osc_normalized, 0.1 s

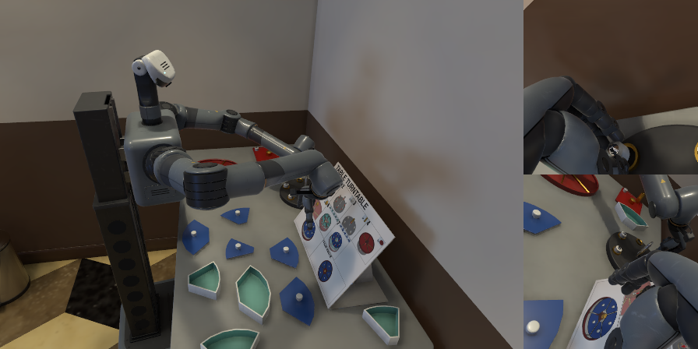R 492 -307 180, -1 -1 -100, 21 98 -1, 96, tips 17 -13 122, 29 106 123, 6 107 125, -18 107 121. L 740 74 58, 2 2 -100, -93 -38 -2, 14, tips 16 -28 124, 24 -58 126, 6 -58 125, -13 -42 57. Base. Camera 81 -1093 841, 27 82 -51, 95 -30 2

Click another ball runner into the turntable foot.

[0.000, 0.000, 0.000, 0.000, 0.000, 0.000, -1.00, 0.000, 0.000, 0.000, 0.000, 0.000, 0.000, 0.000, 0.000, 0.000, 0.000, 0.000, 0.000, 0.001, 0.000, -0.023, 0.000, 0.000, 0.000, 1.00, -0.002, -0.010, -0.002, 0.000, 0.007, -0.002, 0.000, 0.000, 0.000, -0.001, -0.006, -0.003, 0.000, 0.000, 0.000]
